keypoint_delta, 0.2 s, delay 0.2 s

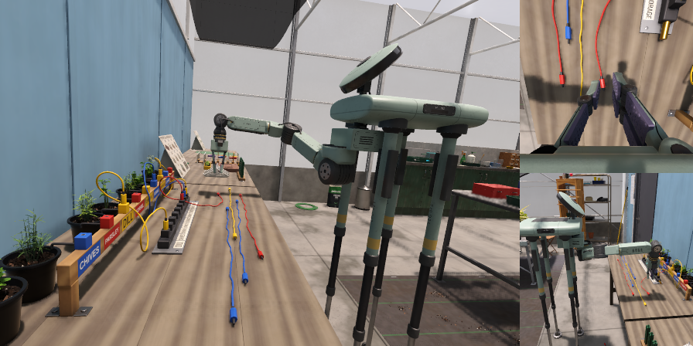R -193 214 1318, 3 99 -17, -98 -1 -18, 19. Base. Camera 1174, 1 16 99, 100 -8 0

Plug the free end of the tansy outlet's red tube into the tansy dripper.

R506566513490503551493503538 B500500500
